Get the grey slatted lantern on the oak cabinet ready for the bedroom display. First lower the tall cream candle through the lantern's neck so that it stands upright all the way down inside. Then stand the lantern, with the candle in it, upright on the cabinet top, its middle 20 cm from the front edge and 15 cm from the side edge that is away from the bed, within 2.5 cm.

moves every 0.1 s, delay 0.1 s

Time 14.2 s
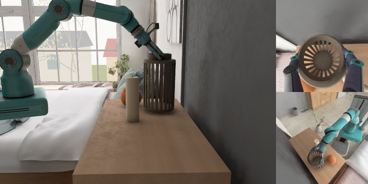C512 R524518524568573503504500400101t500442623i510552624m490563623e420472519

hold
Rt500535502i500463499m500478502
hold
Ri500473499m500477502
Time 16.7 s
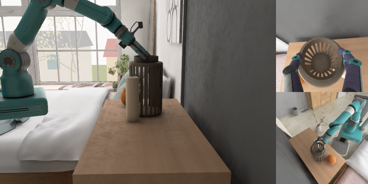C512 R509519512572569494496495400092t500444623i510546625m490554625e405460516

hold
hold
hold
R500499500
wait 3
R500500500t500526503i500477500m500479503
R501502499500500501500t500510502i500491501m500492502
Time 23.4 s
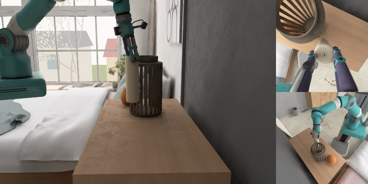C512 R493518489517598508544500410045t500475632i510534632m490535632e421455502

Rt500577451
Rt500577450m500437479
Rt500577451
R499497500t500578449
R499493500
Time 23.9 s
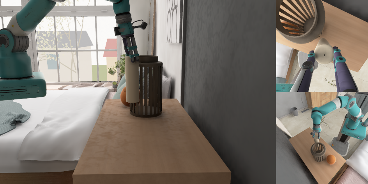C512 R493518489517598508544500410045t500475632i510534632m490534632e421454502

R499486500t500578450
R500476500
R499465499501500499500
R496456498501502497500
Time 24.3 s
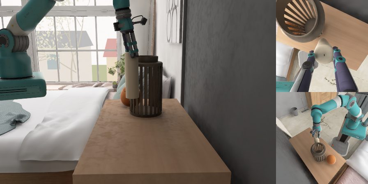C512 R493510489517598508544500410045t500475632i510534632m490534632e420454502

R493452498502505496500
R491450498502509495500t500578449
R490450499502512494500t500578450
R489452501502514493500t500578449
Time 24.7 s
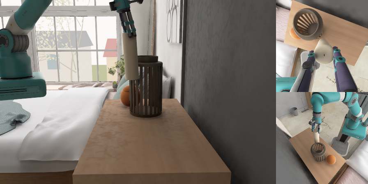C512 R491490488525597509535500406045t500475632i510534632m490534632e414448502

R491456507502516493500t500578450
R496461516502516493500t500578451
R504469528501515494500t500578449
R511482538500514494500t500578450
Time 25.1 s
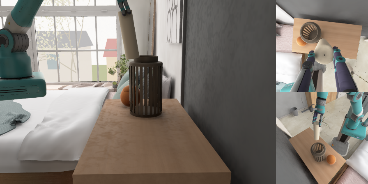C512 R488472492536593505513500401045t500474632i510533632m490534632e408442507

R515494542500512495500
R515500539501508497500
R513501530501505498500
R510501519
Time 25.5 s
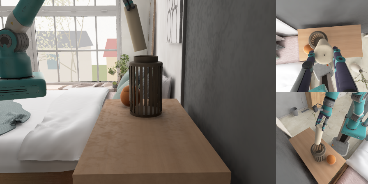C512 R494470509541591499497500400045t500474632i510533632m490534632e410443514

R506500511
R502500505
hold
hold
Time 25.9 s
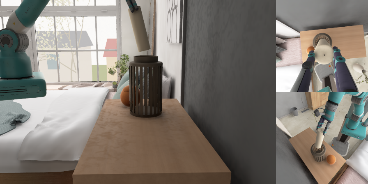C512 R496470513542591499496500400045t500474632i510533632m490534632e412444516

hold
hold
R502504500
R505510500500500501500
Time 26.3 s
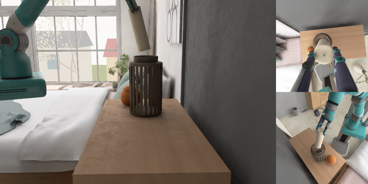C512 R496471513542591499496500400045t500474632i510533632m490534632e412444516

R510521502500500503500
R513530503500500505500
R515536503500500506500
R515540501500500506500
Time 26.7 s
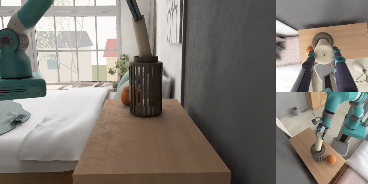C512 R501483514535594499496500400045t500474632i510533632m490534632e419450516

R514542500500500505500
R512542500500500505500
R510541500500500505500
R509541499500500505500
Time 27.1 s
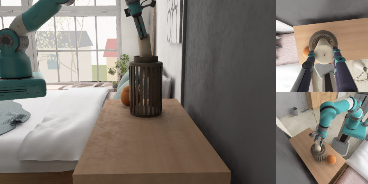C512 R507501514528596499496500400045t500474632i510533632m490534632e426459516

R507539499500500505500
R504537500500500504500
R503532500500500503500
R502528500501500503500
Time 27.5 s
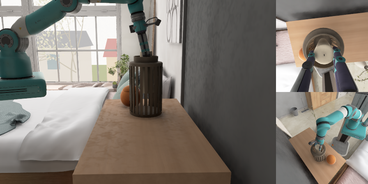C512 R509518514521598499496500400045t500474632i510533632m490534632e431466516

R503525499
R503522499500500501500
R502518499
R501516499
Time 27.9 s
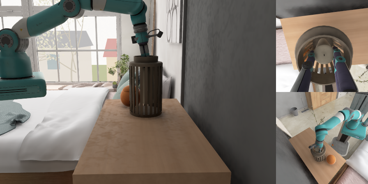C512 R510528513519598499496500400045t500474632i510533632m490534632e433470515

R501513499
R501510500
R500507500
R500506500
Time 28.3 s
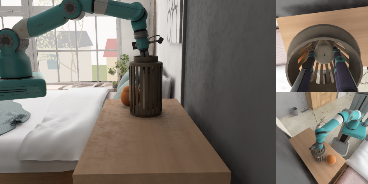C512 R510533513519598499496500400045t500474632i510533632m490534632e434472515

R500504500
R500503500
hold
hold
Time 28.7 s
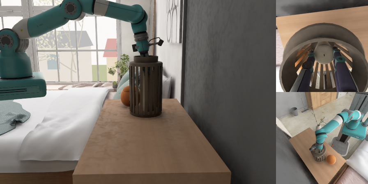C512 R511534513519598499496500400045t500474632i510533632m490534632e434472515

hold
Rt500568467i500455491m500459493
Rt500544487i500497500m500502499
Rt500515498i500509498m500509498
Rt500487499i500502499m500502499
Rt500481499i500495500m500496500
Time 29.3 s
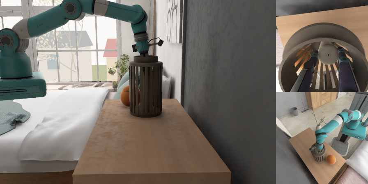C512 R511535513519598499496500400049t500482631i510545630m490546630e434472515

Rt500485499i501498500m499498500
Rt500497499i500507498m500506498
hold
hold
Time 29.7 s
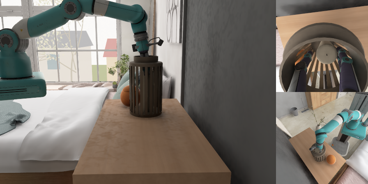C512 R510534513519598499496500400063t500469630i510546629m490546629e434472515

hold
Ri500504499
Rt500497499i500505498m500503499
R500498500t500495499i500505498m500504498
R500494500t500494498i500506497m500505498
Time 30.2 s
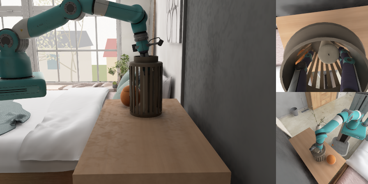C512 R510534513519598500496500400062t500472630i510547629m490548628e434472515

R500490501t500492498
R499487501t500491497i499509496m501509497
R499490500i498511496m502509496
R499492500
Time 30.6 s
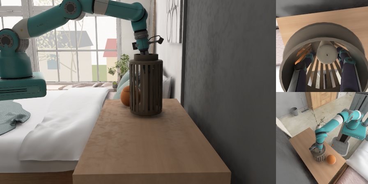C512 R511531513519598500496500400051t500478628i510542629m490544629e434471515

hold
Rt500487498i500512496
Rt500491498i500508497m500509497
R499496500t500522498i500475503m500475503
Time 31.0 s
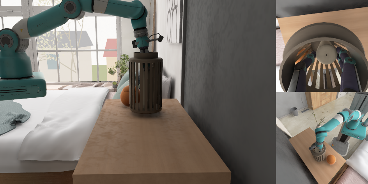C512 R510530513519598500496500400047t500480627i510541628m490542629e434471515

R498492500t500539492i500457500m500455499
R497484501500500499500t500557479i500449496m500451498
R496478502500500496500t500561472i500454495m500453495
R496475502499500492500t500563470i500454494m500454494
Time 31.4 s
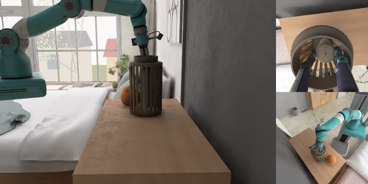C512 R510526514520598500496500400045t500477632i510536632m490536632e431467516

R496474501499500488500m500453493
R497477500499500487500t500563471i500454493m500452493
R498479499500500488500t500564470i500447490m500452492
R499482499500500492500t500563472i500446489m500451492
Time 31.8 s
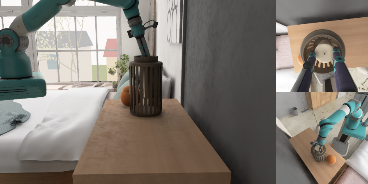C512 R509516514536593498496500400045t500476632i510535632m490536632e422453516

R499486499500500496500t500565470i500446488m500450491
R500492499500500498500t500570467i500447487m500451490
R500496499i500447486m500450489
Ri500446485m500450488
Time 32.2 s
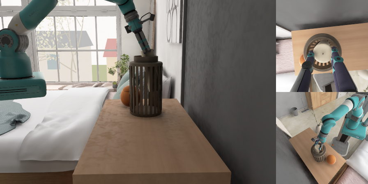C512 R509511513542591499496500400045t500472632i510531632m490531632e420451516

R500499500t500570469m500449487
Rt500574465i500446484m500449487
R500500500t500574464i500445483m500449486
R500502500500500501500t500573466i500444482m500448485
R501506501501500504500t500575464m500447485
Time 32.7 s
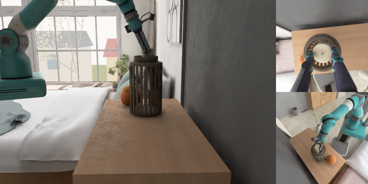C512 R509511513541591499496500400044t500471632i510529633m490530633e420451516

R502510501501499506500t500573466i500443481m500447484
R503514501502499508500i500443480m500446483
R504517501503499510500i500442479
R504518501503500510500t500577462i500442478m500445482
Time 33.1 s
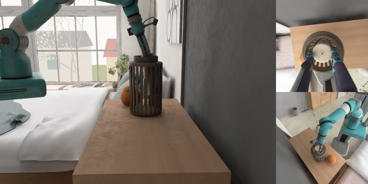C512 R510517514530595502497503400044t500470631i510529633m490529633e427460515

R503517501502500509500t500577461i500442478
R501516501502500506500t500576463
R501516501t500577462
R501515500t500580457
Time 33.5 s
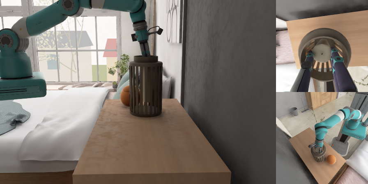C512 R511525514521598505497505400044t500470631i510528633m490529633e433469515

R501513501t500579459
R500510501
R500508500t500578461
R500506499t500579458
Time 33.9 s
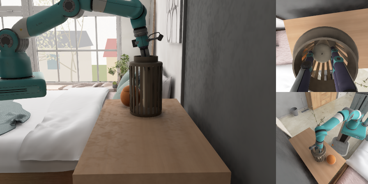C512 R511530515521598505497505400044t500470631i510528633m490529633e433470515

R500505500t500580457
R500503500t500579458
hold
Rt500579459
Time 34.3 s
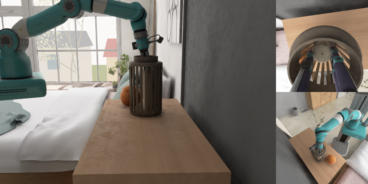C512 R511532515521598505497505400044t500470631i510528633m490529633e433470515

R499499500t500581455
Rt500581454
Rt500580456
Ri500450484m500445481
Rt500557482i500494500m500489499
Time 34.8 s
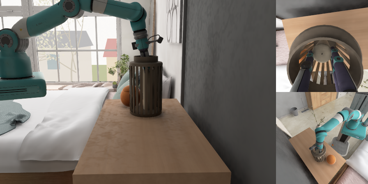C512 R511532515522598505497505400044t500470631i510528633m490529633e433470515

Rt500525498i500504500m500505500
R500499500t500489499i500501500m500501500
Rt500479499i500487501m500489501
Rt500480499i501487501m499488501
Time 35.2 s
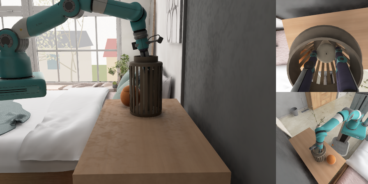C512 R511532515522598505497505400050t500473632i510537632m490538632e433470515

R500500500t500493499i500499500m500499500
Rm500503500
R500501500
Rm500502500
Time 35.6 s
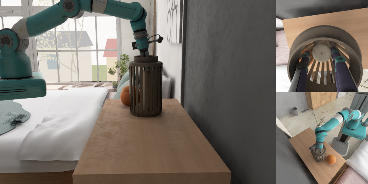C512 R511532515522598505497505400057t500462631i510532632m490534632e433470515

hold
hold
R499496499
R498490498
